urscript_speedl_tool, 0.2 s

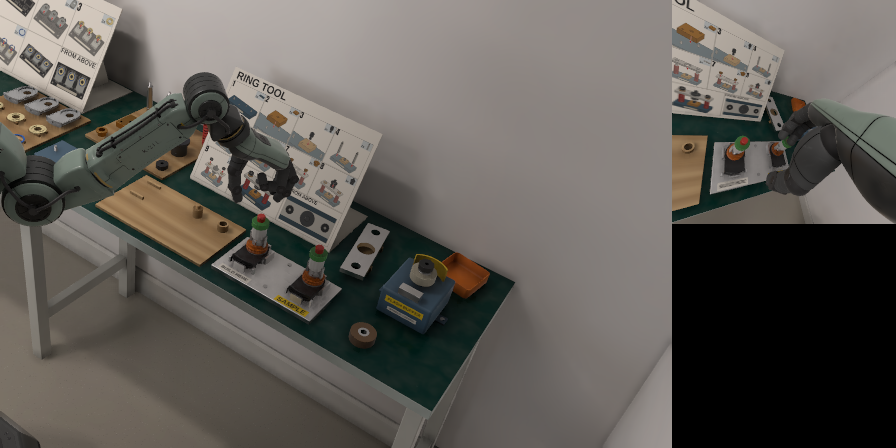R -4 847 1189, 1 100 0, 92 -2 39, 60, tips 19 17 148, 30 95 150, 8 95 150, -13 48 79. Camera 1863, 11 60 79, 98 -18 0

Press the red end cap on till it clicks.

halt
